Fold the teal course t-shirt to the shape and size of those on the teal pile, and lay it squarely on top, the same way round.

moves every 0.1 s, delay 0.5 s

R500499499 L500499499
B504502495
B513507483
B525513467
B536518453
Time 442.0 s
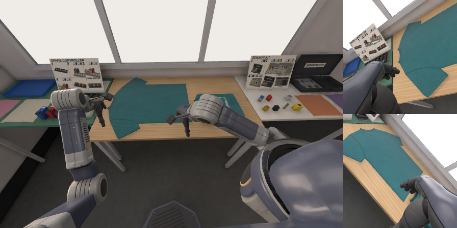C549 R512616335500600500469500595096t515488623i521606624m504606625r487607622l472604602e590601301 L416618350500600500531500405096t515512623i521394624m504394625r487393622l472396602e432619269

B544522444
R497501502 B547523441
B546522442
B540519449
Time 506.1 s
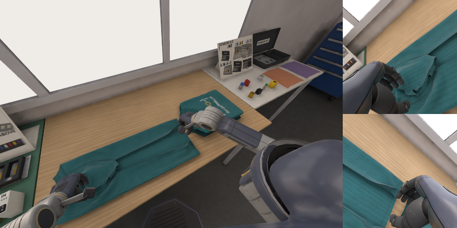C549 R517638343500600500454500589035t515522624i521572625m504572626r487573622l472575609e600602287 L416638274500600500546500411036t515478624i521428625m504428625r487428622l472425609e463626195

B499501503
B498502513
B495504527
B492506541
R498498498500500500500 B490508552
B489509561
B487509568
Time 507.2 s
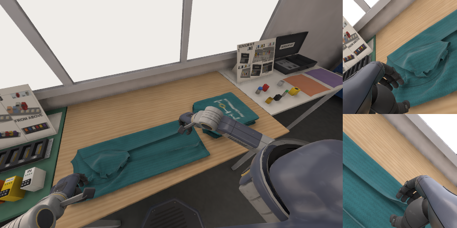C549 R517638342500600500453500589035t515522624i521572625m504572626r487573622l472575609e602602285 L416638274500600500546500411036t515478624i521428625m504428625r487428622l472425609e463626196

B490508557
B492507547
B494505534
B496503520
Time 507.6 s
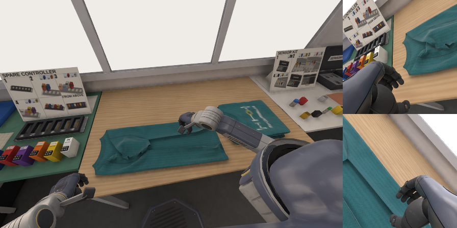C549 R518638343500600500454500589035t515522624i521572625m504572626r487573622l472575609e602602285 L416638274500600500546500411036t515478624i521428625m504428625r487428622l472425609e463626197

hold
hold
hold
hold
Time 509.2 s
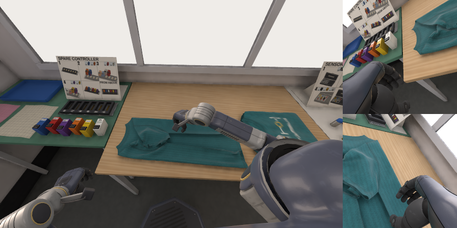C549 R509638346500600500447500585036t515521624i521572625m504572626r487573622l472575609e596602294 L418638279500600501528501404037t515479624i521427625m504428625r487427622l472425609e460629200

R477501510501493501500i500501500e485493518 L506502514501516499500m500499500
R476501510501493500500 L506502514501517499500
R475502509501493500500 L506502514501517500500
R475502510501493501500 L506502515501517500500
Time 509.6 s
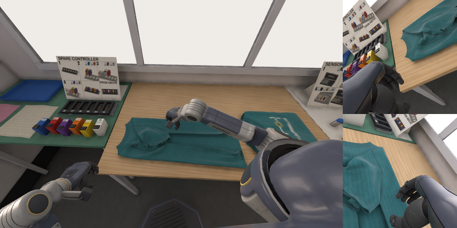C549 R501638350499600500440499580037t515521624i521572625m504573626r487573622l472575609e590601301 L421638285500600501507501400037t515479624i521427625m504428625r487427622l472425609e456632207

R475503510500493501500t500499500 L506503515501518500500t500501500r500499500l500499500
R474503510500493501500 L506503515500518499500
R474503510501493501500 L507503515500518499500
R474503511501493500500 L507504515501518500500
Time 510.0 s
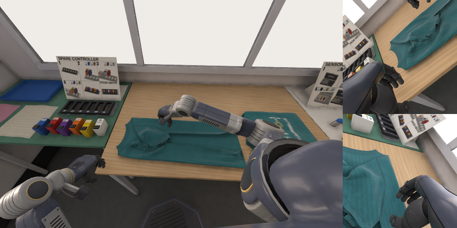C549 R490639355499600501431499573037t515521624i521573625m504573626r487574622l472576609e584599310 L423639291501600502482502402037t515479624i521427625m504427625r487427622l472425609e451634215

R474504510501493500500m500501500r500501500 L506504515501518500500i500499500
R475504510501493501500e478493512 L506504515501518500500
R476504510501493501500 L506504514501517500500
R476504510500493501500 L506505514500517500500
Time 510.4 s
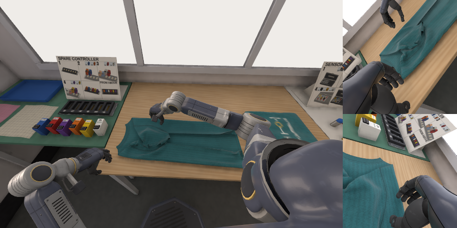C549 R479641360498600500424498565038t515520624i521573625m504573626r487574622l472576609e575597316 L426641298502600501456502410038t515480624i521427625m504427625r487426622l472424609e447635225

R476504509500493501500l500501500 L506505514500517499500m500499500
R477504509501493500500 L506504513501516499500
R479505508501494500500 L506504512501515500500
R480505508501494501500 L505505512501514500500
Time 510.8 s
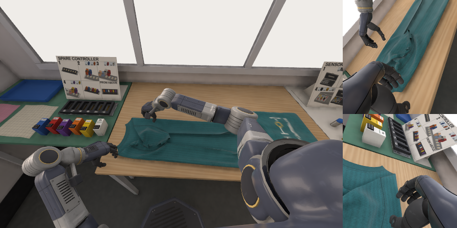C549 R469642364498600501418498557038t514520624i521573625m504574626r487574622l472576609e565595322 L429642304503600502435503424038t514480624i521426626m504427625r487426622l472424609e443634234

R481504508501494501500 L505505512501514500500
R482504507500495501500 L505505511500513500500
R483505506500496501500i500501500 L505505510500512500500t500501500l501499500
R484505506501496500500 L505505509501511500500
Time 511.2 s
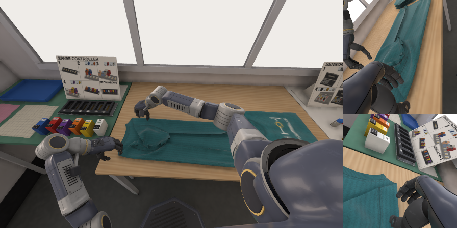C549 R457645369498600501412498547038t514520624i521573625m504574626r487574622l472576609e554592325 L432645311504600501416504445039t514480624i521426626m504426625r487426622l472424609e439633242

R486504505501496500500 L504504508501510500500
R487503505501496500500 L503504507500509500500
R489504504500497500500 L503504506500508500500
R494502502500498501500
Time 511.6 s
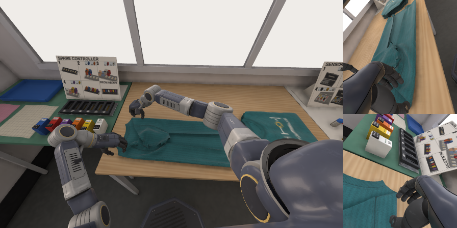C549 R448647373497600501408497539038t514520624i521573625m504574626r487574622l472576609e544592326 L434647317504600501407504464039t514480624i521426626m504426625r487426622l472424609e436631249

L501500500
hold
hold
hold
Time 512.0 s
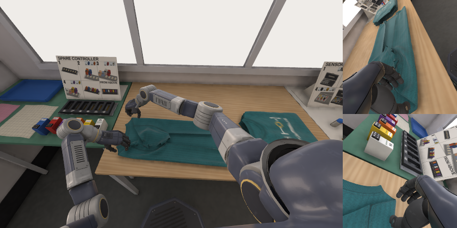C549 R442649376497600501406497533039t514520624i521574625m504574626r487574622l472576609e534591326 L435650320504600500402504479040t514480624i521426626m504426625r487426622l473423609e435628254

hold
R501500498
hold
hold
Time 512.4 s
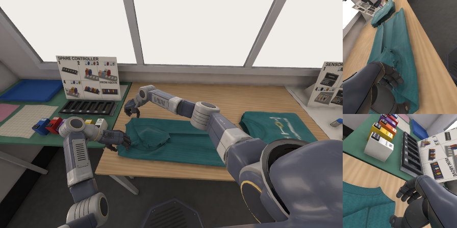C549 R441650376496600501405496532039t515520624i521574625m504574626r487574622l472576609e531591325 L436650321504600500402504481040t514480624i521426626m504426625r487426622l473423609e434628255

hold
R502502499 L501502499
R502505498 L501506499
R502507498 L502508499
R502508498 L502509500
R501510498 L502510499
R501511497 L501511499500500501500
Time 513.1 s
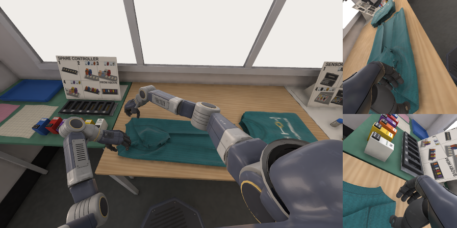C549 R441650376496600501405496532039t514520624i521574625m504574626r487574622l472576609e532591325 L436650321504600501402504481040t514480624i521426626m504426625r487426622l473423609e434628255

R502510497e497501499 L501510499
R502509498 L502509499
R502507498 L502508499
R502507497 L501507499
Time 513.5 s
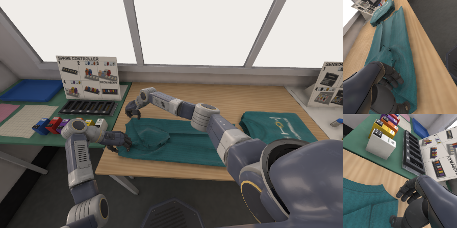C549 R442653376496600501405496532039t514520624i521574625m504574626r487574622l472576609e532593324 L436654321504600500402504480040t514480624i521426626m504426625r487426622l473423609e435628254

Rt501499500
L501502499500500501500t501500500i500499500r500499500
R501503499t502498500
Rt502497500
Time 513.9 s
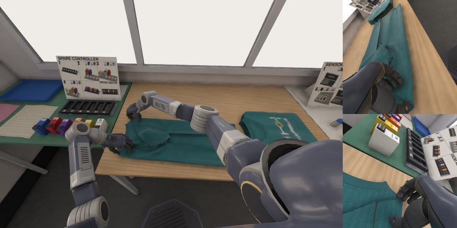C549 R442658376496600501405496532039t515520624i521574625m504574626r487574622l472576609e531594324 L437658321503600500402503480040t514481624i521426626m504426625r487426622l473423609e435629252

Rt502499500i500499500m500498499r500498500l500499500 L500502499t500498500i499500500m501501500r500502500l500501500
Rt501503500i500498500r500494500l500494500 Lt500495499i500502500r500506500l500506500
Rt501510499i500495499m500497499 Lt501489498i500505499m500502500
Rt502516497i500492499m500496499 Lt501484497i500508499m500504500l500505500
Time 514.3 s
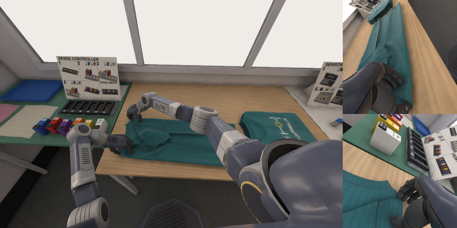C549 R442660376496600501405496532038t514521624i521574625m504574626r487574622l472576609e530595324 L437660321503600501402503480039t514481624i521427625m504426625r487426622l473423609e435629252

Rr500498500 Lt501488498r500502500
R500502498t501513497i500494499m500495499r500498500l501498500 Lt501489498i500508499m500504500r500503500l500503500
Rt501506499m500496500r500497500l501497500 L499502499t500495499m500504500r500504500l500504500
Rt500501501i500499500r500497500l500496500 Lt500500501i500503500r500504500l500504500
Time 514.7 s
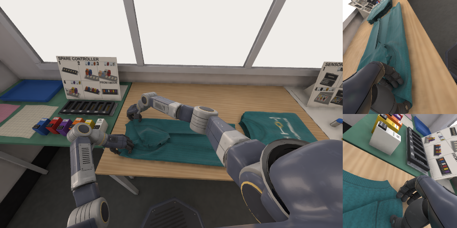C549 R442660376496600501405496532036t514521624i521573625m504572625r487571622l472573610e530594324 L437660321503600501402503481036t515478624i521427625m504427625r487429622l473426609e435629252

Rt500497502r500497500l500496500 Lt500504501r500504500l500504500
Rr500497500 Lt500505502i500500501r500501500l500502500
Rt500497501m500498500r500497500l500497500 L500502500t499509502i500498501m500500501r500497500l500497500
R501501498t500501500i500498500 Lt499507502
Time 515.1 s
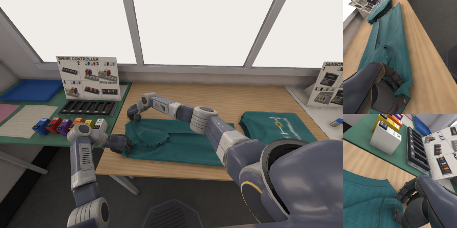C549 R442660375496600501405496532016t516535621i521565624m504568624r487567622l472570610e530595323 L437660321503600501402503481015t516463621i521435624m504431624r487433622l473431609e435629252

R501502498t501500500m500498500r500498500 Li500497501m500500501
Lt500503501m500500501
Rt500498501l500499500 Li500496501
Rt501500500i500499500m500498500r500499500 Lt500499500i500498501r500504500l500504500
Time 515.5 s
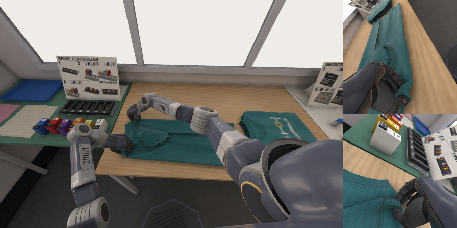C549 R442660375496600501405496532016t515535622i521565624m504566624r487564622l472565610e531595323 L437660321503600501402503481017t516466623i521436625m504433624r487437622l473435609e435629252

Rt501506499i500496500m500497500 Lt501492499i500502500m500501500r500506500l500506500
R501502498t501508498i500495499m500496499l500499500 Lt501486496i500506498m500503499
Rt501507498r500499500 Lt501485496i500507498m500504499
Rt501503500m500497500r500498500l500498500 Lt501491498i500505499r500502500l500502500
Rt501501500i500499500m500499500 L499502499t500497499m500501500
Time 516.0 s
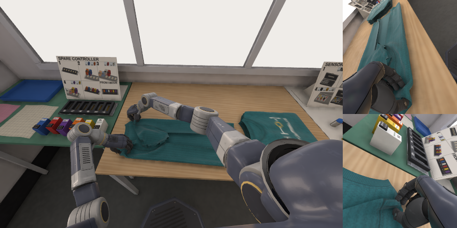C549 R442660375496600501405496532014t515535622i521564624m504565624r487561622l472563610e531595323 L437660322503600501402503481023t515473625i521435625m504434625r487433622l473431609e435629252

Rt501505499i500497500m500498500 Lt501492497i499506499m500503500
Rt501507498i500496499m500497499r500499500l500499500 Lt501491497r500501500l500502500
Rt502514495i499492498m500495499r500499500l500499500 Lt502484493i499511496m500506498
R500502498t502516494i499491497m500495499r500498500l500498500 L499503500t502484493i500512496m500506498r500502500
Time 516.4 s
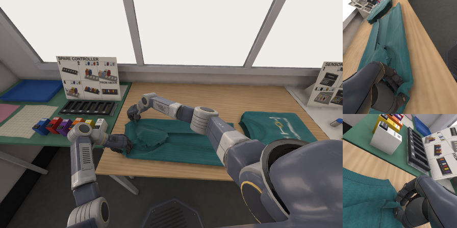C549 R442660375496600501405496532008t515538622i521560624m504562624r487560622l472562609e531595323 L437660322503600501402503481007t516460621i521439624m504436624r487439622l472437609e435629252

Rt503522490i499487496m500493498 Lt503479490i500515495m500507498l500501500
Rr500498500l501498500 Lr500502500l500501500
R501501498t505524487i500484493m501492497r500498500l501498500 Lt504475487i498517494m501508498l500502500
R501501497t505523488i500484493r500498500l500498500 Lt504474486i498518493r500502500l500502500
Rt504522489i499484494r500498500l500498500 Lt504475487m500508497r500502500l500502500
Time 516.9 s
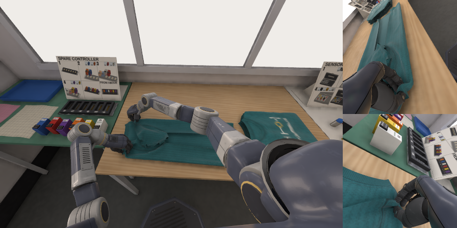C549 R442660375496600501405496532004t515540622i521559624m504560624r487558622l472560609e531595323 L437660322503600501402503481003t515457621i521440624m504439624r487441622l472439609e435629252

Rt504520491i498486495m500494498 Lt504476488m500508497r500503500l500502500
Rt504520490i498485494m500493497r500498500l500498500
Rt505526486i499481492m500491497 L500503500t504472485i499520492m501510497
Rt505527484i499480491m500490496 Lt504472484m500510496
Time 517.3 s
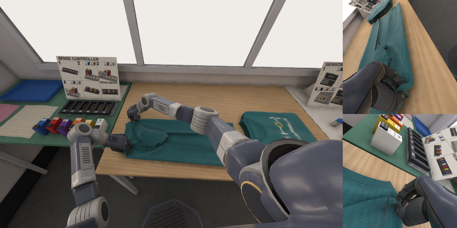C549 R442660375496600501405496532000t514544621i521558625m504557624r487556622l473558610e531595323 L437660322503600501402503481001t516456621i521441625m504440624r487443622l472441609e435629253

Rr500499500 Lt504471484i499521492l500501500
Rt505527485i495481492r500499500l500499500 Li499521491r500501500
Ri493485494m501490496 Lm501510496
Rt507520488i494485493r500499500l500499500 Lt505470483i500522491r500502500l501501500
Rt510521488i498482492m502489495r500498500l500498500
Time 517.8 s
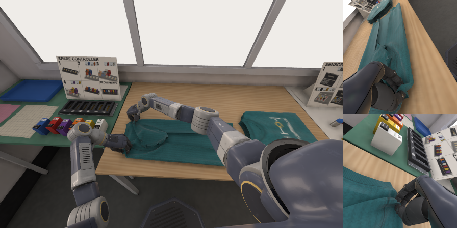C549 R442660375496600501405496532000t515545621i522558625m504556624r487553622l472555610e531595323 L437660322503600501402503481000t515456622i521441625m504441625r487445622l472443609e435629253

R501501499m501488494 Lm501510496
R501500499 L500502499l500501500
R500497499i498481491m501488494 L499499499500500500500
R500493499 L499495499t506469483
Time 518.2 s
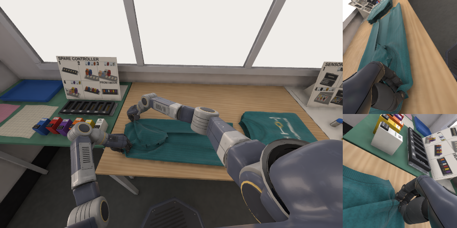C549 R442660374496600501405496532000t509552618i522555624m503556625r487552622l472554610e531595323 L437660322503600501402503481000t514456622i518441625m503442624r487446622l472444609e435629253

R500489499501500501500t510521488m501487494 L499491499500500499500
R501486499i497490495r500499500 L499488499m501510495
R501485499i498494497 L500486499500500499500t506469482i504523490m501511495r500501499l500501500
R500485498500500501500t507515491i499498499m502483492l500499500 L500486499500500498500
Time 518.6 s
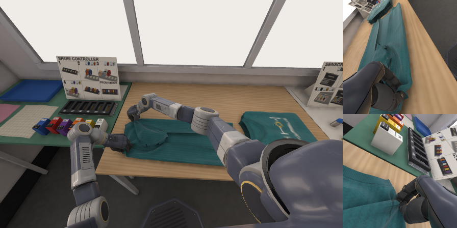C549 R442660374496600501405496532000t508552618i521555625m503556625r487550622l472552610e531595323 L437660322503600501402503481000t514457622i516442625m504442625r487447622l473445609e435629253

R500486499t505510494i498497499m502492496r500499500 L499487499
R500488499500500501500t504508495m501495498 L499488499501500499500
R499490499500500501500i498494497l501499500 L499489499
R500492499t504508495i497492496m501494498 L500492499500500499500
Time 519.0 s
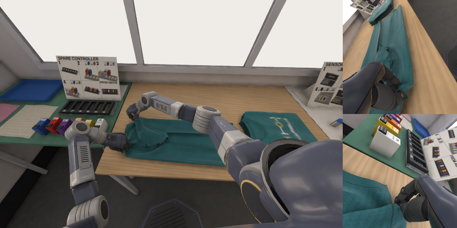C549 R442656374496600502406495532000t512558616i521540618m503560627r487550622l472552610e534594324 L436656322504600501402504481000t514456622i516441625m504442625r487448622l472446609e435629253

L500496499
Ri497495498r500499500
R500499499t502504498i497497499m500496498r500502500l500502500
Rt500497503i498500500m499498499
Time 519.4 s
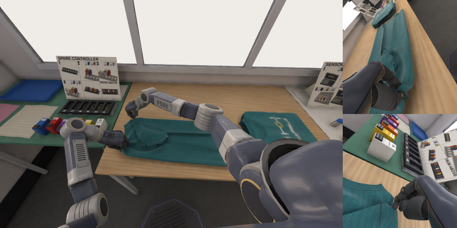C549 R442651374494600502406494532000t515565613i522544621m504549622r487549622l472551610e535593325 L436651322506600501402506481000t514456622i516441625m504442625r487449621l472447609e434628255

Rt499490507i498502500m499500500
Rt500487508i501503499m500501500
R501500499t499483509i501505500m500503501r500502500l500502500
R501501499500499499500t499476511i502509501m500507501r500505500l500505500
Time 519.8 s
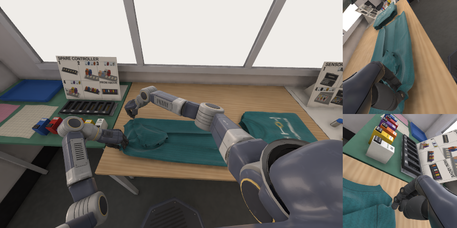C549 R442649374494600502406494532000t516565613i523543621m505548623r487549622l473551610e536592325 L436649322507600501402507481000t514456622i516441625m504442625r487449621l472447609e434628256

R501502498500498499500t498472511i502514502m499511501r500508500l500507500
R501502498500498499500t497470511i502512502
R501502498500498499500t497469508i503514502m498512502r500508500l500506500
R501502499500497498500t497475507i503509502m499508502r500503500
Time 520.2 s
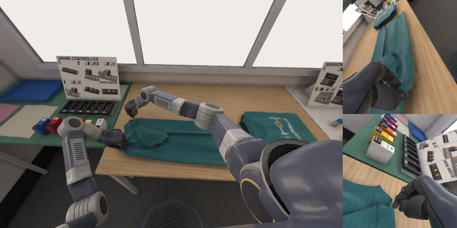C549 R442649374494600502406494532000t514564615i522546622m503549623r487551622l473552610e535592325 L436649322507600501402507481000t514456622i516441625m504442625r487449621l472447609e434628256

R501502499499497498500t498474506i503514503m499512502r500508500l500507500
R501502498499498499500t499490501i500503502m500503501r500502500l500504500
R501503498500498499500t501487499i498510501m501509500r500509500l500509500
R502503498500497498500t501496499i498500501m502500500r500501500l500502500
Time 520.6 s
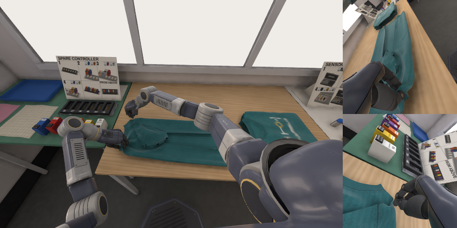C549 R442650374495600502405495530000t514560619i523551620m503554623r487558622l473559610e535592325 L436649322507600501402507481000t514456622i516441625m504442625r487449621l472447609e434628256

R502503499500497498500t502491499i497508500m502508500r500508500l500509500
R501502499500498499500t501498499i498501500m501501500r500502500l500502500
R501502498500498499500t501490499i498510500m500510500r500510500l500510500
R501502498500498499500t501498500i499502501m500502500r500502500l500502499
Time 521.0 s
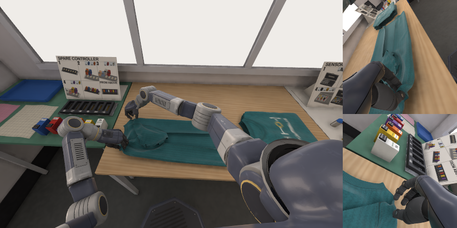C549 R442651374497600500404497527016t511533626i526564623m502565625r487564622l473565610e533592325 L436649322507600501402507481000t514456622i516441625m504442625r487449621l472447609e434628256

R501501499500499499500t501492500i499508501m500508500r500508500l500508499
R501501499499499499500t501495500
Rt501495499i499504500l500505500
hold
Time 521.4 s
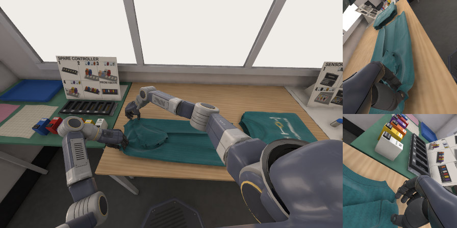C549 R442653374500600500403500523033t513523625i523571624m504571625r487571622l472573610e531591325 L436649322507600501402507481000t514456622i516441625m504442625r487449621l472447609e434628256

hold
hold
R501502498501499500500
R501505497501498500500
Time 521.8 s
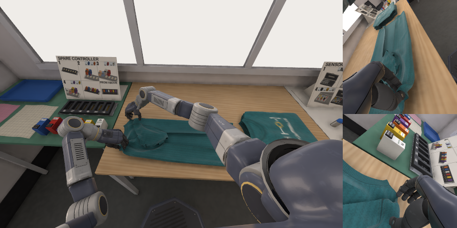C549 R443654374501600499402502521047t514516625i522578625m504578625r487578622l472580609e529591324 L436649322507600501402507481000t514456622i516441625m504442625r487449621l472447609e434628256

R501507497500497500500
R500508497500497500500
R500508496500497500500
R500508497500497500500
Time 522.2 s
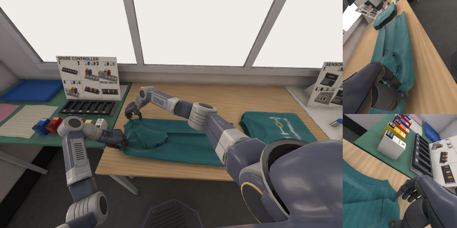C549 R443654374501600499402502520050t515514624i521579625m504580625r487580622l472582609e529591324 L436649322507600501402507481000t514456622i516441625m504442625r487449621l472447609e434628256

R500507497500497500500
R500505497500497500500
R501503498
hold
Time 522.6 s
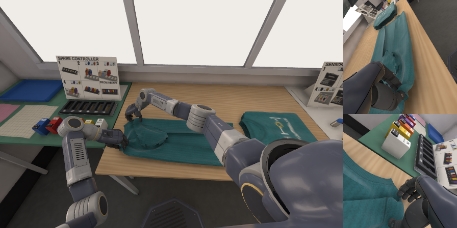C549 R443658373502600500401502516050t515514624i521579625m504580625r487580622l472582609e527592323 L436649322507600501402507481000t514456622i516441625m504442625r487449621l472447609e434628256

Rt501501500
Rt501501501m501500501
Rt501502501
Rr500496500l500496500
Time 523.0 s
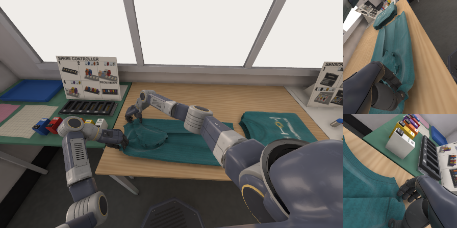C549 R442660372501600500401501512051t514513624i521579625m504579625r487580622l472582609e525593323 L436649322507600501402507481000t514456622i516441625m504442625r487449621l472447609e434628256

Rt501510499i500495500m500498500r500494500l500494500
Rt501517497i500491499m500496499
Rt501519497i500491499m500495499l500497500
Rt501516497i500492499m500494499r500496500l500496500
Rt500508499r500495500l500495500
Rt500501500i500498500m500496500r500494500l500495500
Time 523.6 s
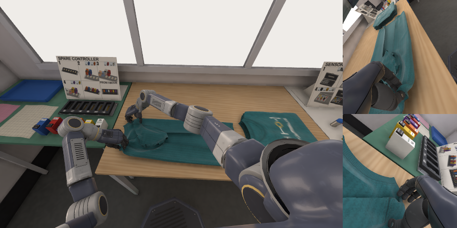C549 R442660373501600500401501512050t515514625i521579625m504579625r487578622l472580609e524593323 L436649322507600501402507481000t514456622i516441625m504442625r487449621l472447609e434628256

Rt500498501m500497501r500495500l500495500
hold
Rt500496501i500501501m500499501r500501500l501500500
Rt499495501i500503501m500501500
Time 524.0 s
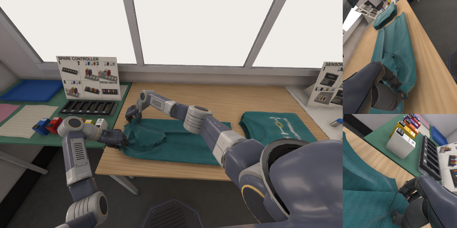C549 R442660372502600500401502512026t516530622i521569624m504574624r487572622l472574609e525593323 L436649322507600501402507481000t514456622i516441625m504442625r487449621l472447609e434628256

Rt500500501i500500501m500499500r500499500l500499500
R503503498500500500500t500507499i500497499m500498500
Rt501515496i499492498m500496499
Rt501517495i499491498m500494499r500498500l500498500
hold
